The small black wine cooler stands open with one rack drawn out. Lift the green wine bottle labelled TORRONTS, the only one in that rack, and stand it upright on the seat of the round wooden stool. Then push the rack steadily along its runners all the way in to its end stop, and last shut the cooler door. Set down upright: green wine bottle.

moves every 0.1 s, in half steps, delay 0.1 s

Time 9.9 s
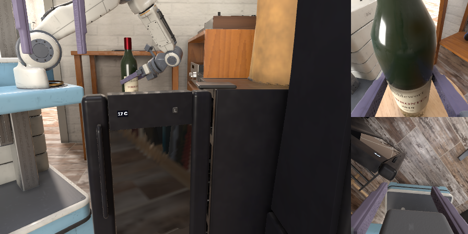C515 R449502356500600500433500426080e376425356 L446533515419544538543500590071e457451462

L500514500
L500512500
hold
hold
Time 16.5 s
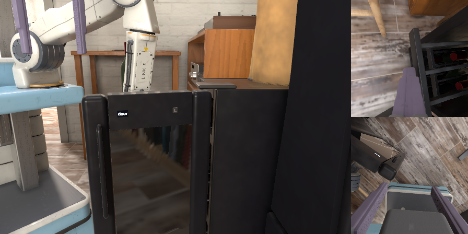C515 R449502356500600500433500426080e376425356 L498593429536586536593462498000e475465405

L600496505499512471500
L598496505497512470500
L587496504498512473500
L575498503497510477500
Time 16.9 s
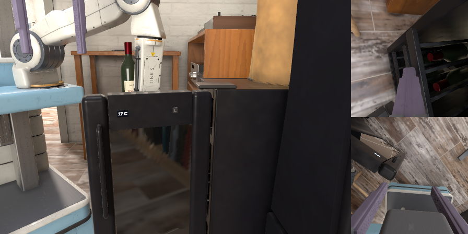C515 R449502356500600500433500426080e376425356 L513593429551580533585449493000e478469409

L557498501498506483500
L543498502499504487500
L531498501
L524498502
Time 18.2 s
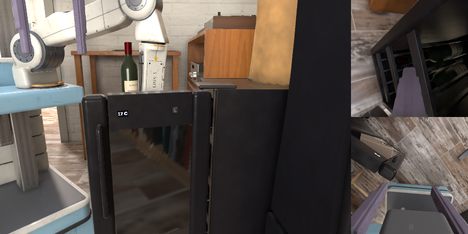C515 R449502356500600500433500426080e376425356 L516591431558575532581442489000e478469411

L447420578517500508500
L464406592517500506500
L471402596515500506500
L477400597513500505500
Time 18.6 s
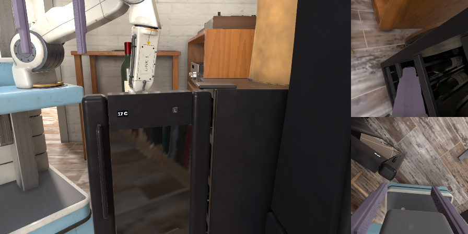C515 R449502356500600500433500426080e376425356 L509579442556574538583446484000e475460417

L477398597513500505500
L479398598513500505500
R502502500500500500496 L477398595511502505516
R509514498504500499500 L475398595511502505500
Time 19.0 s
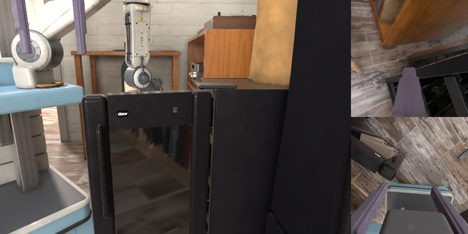C515 R449502356500600500433500426079e376425356 L506563458554573543584449480000e465445429

R520530494509500498464 L474398594512500503523
R535554492515500497500 L470398594512500503500
R550574489519500496460 L466398593512500503521
R560592491525500498460 L462398592511502505500
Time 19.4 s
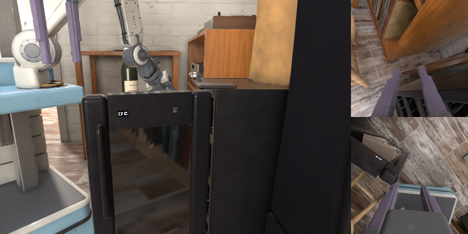C515 R452507356501600505433504426025e379427355 L502547473553571547585452477048e449433437

R565604495528500496500 L456398588511502505518
R561604502528500496500 L452406579511502505500
R554596507526498494500 L453416569512502503508
R541576508522498495500 L458434554
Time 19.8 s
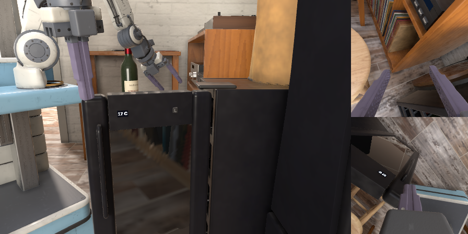C515 R462523355502598520433516428000e391435351 L495531487552569550585456473080e431424438

R529554507515498495500 L468452540506500501500
R518532504 L480472524
hold
hold
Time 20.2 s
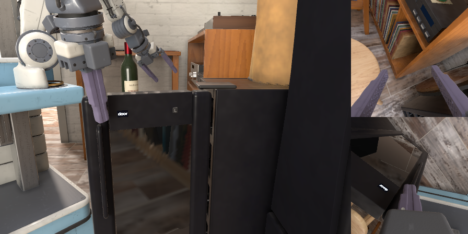C515 R467532356504596528434524429000e398441348 L490523493552568552586457471080e421420437

hold
hold
R492500517502500499500
R484500531503502497500
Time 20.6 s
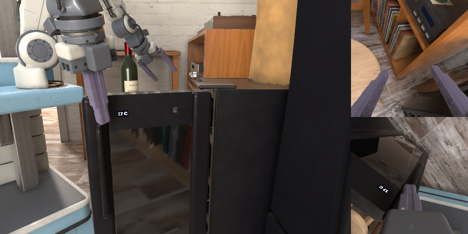C515 R467532356504596528434524429000e398441348 L490523493552568552586457471080e421420437

R477498546506502493500
R475498554506502493500
R472498565506502491500
R470500581508502492500
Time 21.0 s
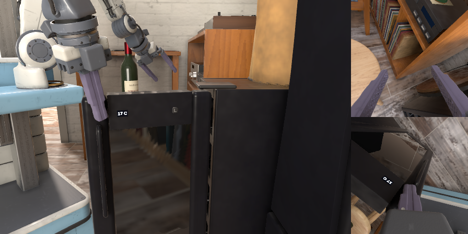C515 R463532365508595531434529430000e394437351 L490523493552568552586457471080e421420437

R471500596509504488500
R474500611511504486500
R482498619511504486500
R489498623513504487500
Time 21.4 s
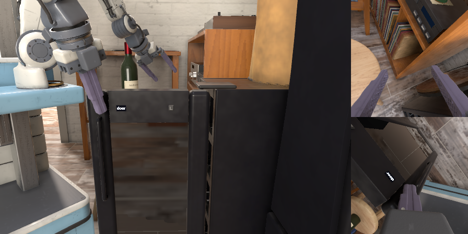C515 R460532379515592535435536433000e390433355 L490523493552568552586457471080e421420437

R499498625513504487500
R509498626514504485500
R520498626512504484500
R531498622512504484500
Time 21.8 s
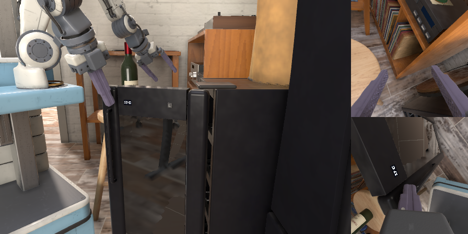C515 R460532401524588541437546438000e387432364 L490523493552568552586457471080e421420437

R541498621512504484500
R550498617514504485500
R560498613514504485500
R569498607514504485500
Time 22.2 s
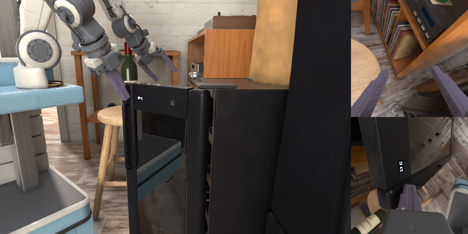C515 R468532420532583546440555442000e391436372 L490523493552568552586457471080e421420437

R579498601512504484500
R587498594512504484500
R594498588512504484500
R598498579514504485500
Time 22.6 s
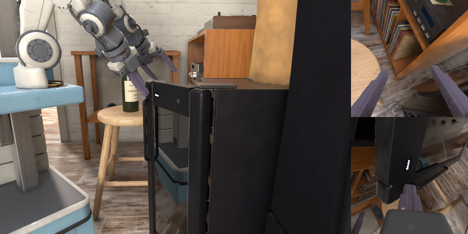C515 R479532434538578550443563447000e396442378 L490523493552568552586457471080e421420437

R603498570514504485500
R601498559512504484500
R591498548512504484500
R575498538511504486500
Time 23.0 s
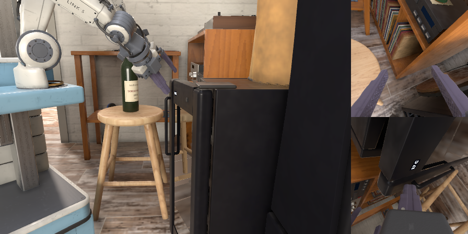C515 R495532445545571554447570452000e404455383 L490523493552568552586457471080e421420437

R558498526509504490500
R544498514506502493500
R535498506
R530500503
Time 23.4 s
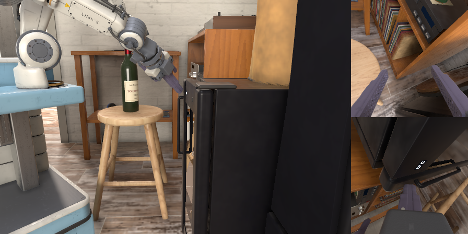C515 R505531449550566557450575457000e410466386 L490523493552568552586457471080e421420437

R522500501
hold
hold
hold
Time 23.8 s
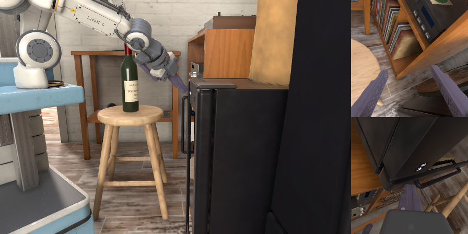C515 R508531449550565557451575457000e411469386 L490523493552568552586457471080e421420437

hold
R487492493
R469484484500500498510
R440472474500500498508
R420464467500500500540
R408460462500500500540
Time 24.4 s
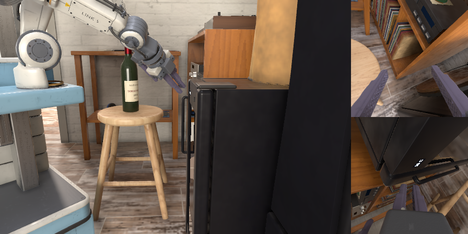C515 R502529447551565557451576457006e406458384 L490523493552568552586457471080e421420437

R406462461500500502540
R421470467500500502534
R440478476
R464488485
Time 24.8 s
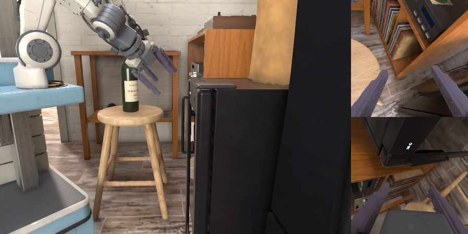C515 R490523442551565557451576457080e398446381 L490523493552568552586457471080e421420437

hold
hold
hold
hold
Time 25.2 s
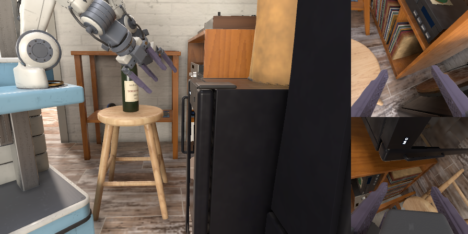C515 R485522440550565557451576457080e395443379 L490523493552568552586457471080e421420437

R500498500
hold
hold
hold
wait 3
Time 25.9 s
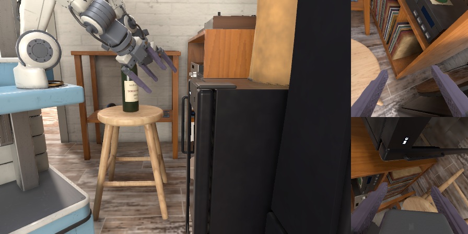C515 R485522440550565557451576457080e395443379 L490523493552568552586457471080e421420437

hold
hold
hold
hold
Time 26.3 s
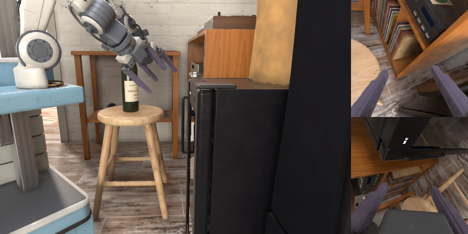C515 R485522440550565557451576457080e395443379 L490523493552568552586457471080e421420437

hold
hold
hold
hold
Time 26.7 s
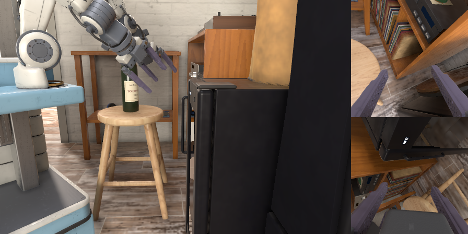C515 R485522440550565557451576457080e395443379 L490523493552568552586457471080e421420437

done
